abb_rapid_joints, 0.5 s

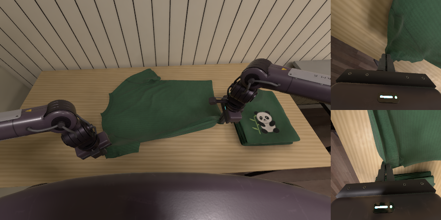R joints 87 59 -106 108 -73 -7 -132, 426 -267 157, 0 0 -100, 100 0 0, 4. L joints 84 74 -115 132 -67 -22 -4, 287 267 129, 0 1 -100, 52 -85 -1, 2. Torso joints 838. Base. Head 0 58. Camera 124 0 734, 53 0 -85, 0 -100 0
T_ROB_R: MoveAbsJ [87.2,58.8,-105.6,108.2,-73.2,-6.8,-131.7], vmax, fine, tool0;
T_ROB_R: g_MoveTo 3.5;
T_ROB_L: MoveAbsJ [84.1,73.5,-115.5,132.0,-67.2,-21.9,-3.9], vmax, fine, tool0;
T_ROB_L: g_MoveTo 2.3;
Set_torso [838.1];
Set_base [0.0,0.0,0.0];
Set_head [-0.1,58.0];

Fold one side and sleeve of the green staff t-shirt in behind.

T_ROB_R: MoveAbsJ [85.1,60.5,-109.2,110.9,-68.6,-10.4,-131.5], vmax, fine, tool0;
T_ROB_L: MoveAbsJ [80.9,75.0,-118.7,132.9,-62.4,-26.6,-6.6], vmax, fine, tool0;
T_ROB_L: g_MoveTo 1.4;
Set_base [0.2,0.0,0.0];
Set_head [-0.3,57.9];
